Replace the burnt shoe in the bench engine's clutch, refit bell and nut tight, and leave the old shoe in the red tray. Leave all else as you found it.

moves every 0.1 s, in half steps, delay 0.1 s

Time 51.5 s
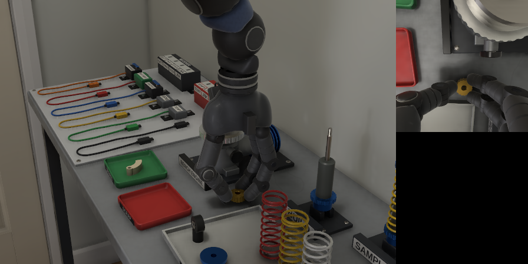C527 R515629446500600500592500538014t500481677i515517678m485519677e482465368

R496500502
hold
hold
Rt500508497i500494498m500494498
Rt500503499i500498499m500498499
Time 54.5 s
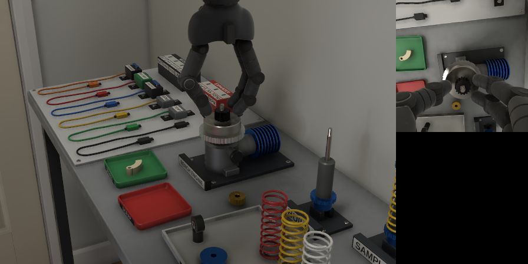C527 R510603475500600500596500529032t500472677i515526678m485527678e472462378

R498502500
hold
hold
Rt500505500i500496500m500495500
Ri500495500
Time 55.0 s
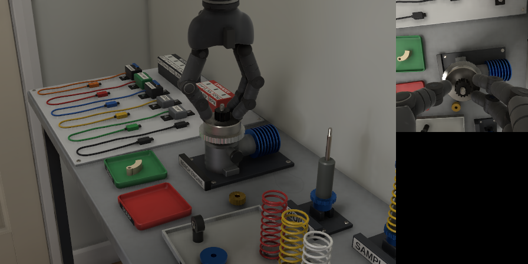C527 R510604475501600500596500529032t500472677i515526678m485526678e472462378

Rt500505500m500495500
Rt500499500i500495500m500494500
Rt500497500i500495500m500495500
Ri500495500m500494500
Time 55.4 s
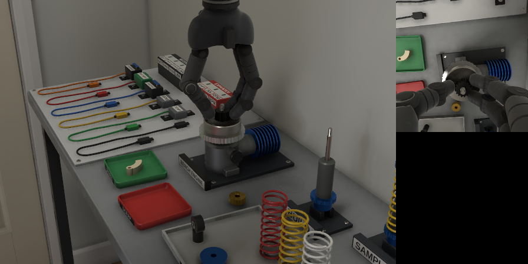C527 R510604475501600500596500529022t500476677i515520678m485520678e472462378

Ri500495500m500500499
Ri500495500
Ri500499500
Rt500508498i500495498m500493499
Rt500513496i500492496m500488497
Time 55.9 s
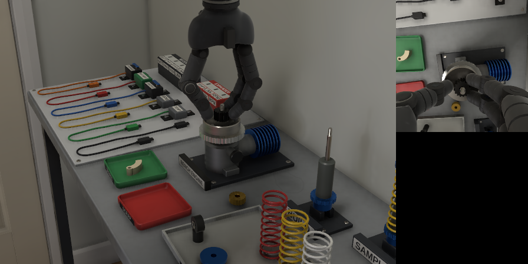C527 R510604475501600500596499529021t500474677i515516678m485519678e472462378

Rt500514495i500490496m500488496
Rm500488495
Rt500513496i500490497m500487496
hold
